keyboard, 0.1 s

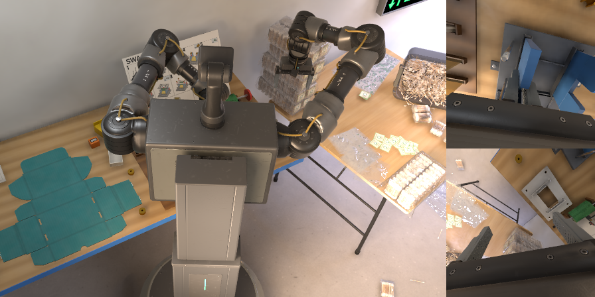R 330 1305 1410, 0 100 0, -100 0 0, 110. L 27 1481 1220, 0 100 0, 87 0 50, 9. Base. Camera 1557, 4 77 64, 100 -5 0

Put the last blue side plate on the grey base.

L> f4 x9
